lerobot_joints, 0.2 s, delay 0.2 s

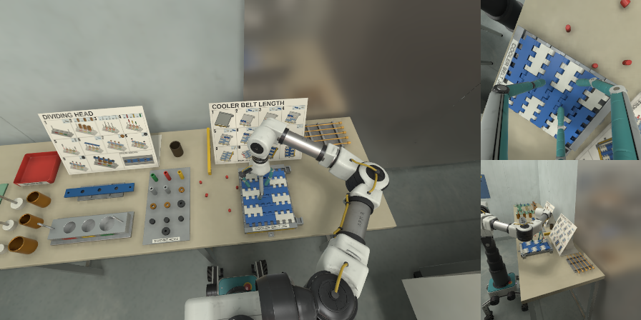R joints 80 42 -80 100 -89 100 -122, 447 -126 62, -18 0 -98, 98 0 -18, 74, tips 0 -44 200, 37 22 199, -37 21 199. Torso joints 366. Base. Head -6 60. Camera 68 -15 994, 49 -5 -87, -10 -99 0
{"j1.pos": 80.4, "j2.pos": 42.1, "j3.pos": -79.9, "j4.pos": 100.1, "j5.pos": -89.4, "j6.pos": 99.7, "j7.pos": -122.1, "grip.pos": 42, "thumb_x.pos": 0.0, "thumb_y.pos": -43.8, "thumb_z.pos": 199.8, "index_x.pos": 37.4, "index_y.pos": 21.7, "index_z.pos": 199.4, "middle_x.pos": -37.4, "middle_y.pos": 21.4, "middle_z.pos": 199.5, "t1.pos": 366.2, "forward.pos": 0.0, "left.pos": 0.0, "turn_left.pos": 0.0, "pan.pos": -5.7, "tilt.pos": 60.2}

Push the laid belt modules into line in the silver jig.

{"j1.pos": 80.1, "j2.pos": 42.3, "j3.pos": -80.1, "j4.pos": 100.4, "j5.pos": -89.6, "j6.pos": 99.5, "j7.pos": -122.0, "grip.pos": 42, "thumb_x.pos": 0.0, "thumb_y.pos": -44.0, "thumb_z.pos": 199.8, "index_x.pos": 37.3, "index_y.pos": 21.8, "index_z.pos": 199.5, "middle_x.pos": -37.1, "middle_y.pos": 21.4, "middle_z.pos": 199.5, "t1.pos": 366.2, "forward.pos": -0.1, "left.pos": -0.1, "turn_left.pos": 0.0, "pan.pos": -5.7, "tilt.pos": 60.2}
